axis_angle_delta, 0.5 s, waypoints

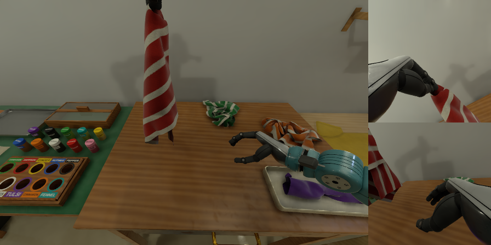R 444 -169 944, 7 81 -58, 99 -1 11, 49, tips 15 15 124, 21 79 126, 4 79 125. L 522 56 1306, 55 7 -83, -82 -11 -56, 0, tips 12 -47 123, 21 -43 123, 5 -53 126. Base. Head 0 42. Camera 176 0 1308, 74 0 -67, 0 -100 0

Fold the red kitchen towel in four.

right position: 0.3 1.9 -0.2; rotation: 0.61 0.24 -0.75 15.8; thumb: 0.0 0.0 0.0; index: 0.0 0.0 0.0; middle: 0.0 -0.1 0.0
left position: -0.4 -1.1 0.6; rotation: 0.02 -0.05 1.00 11.7; thumb: 0.7 -2.6 -1.3; index: -0.3 1.6 -0.9; middle: 0.0 1.2 -0.6
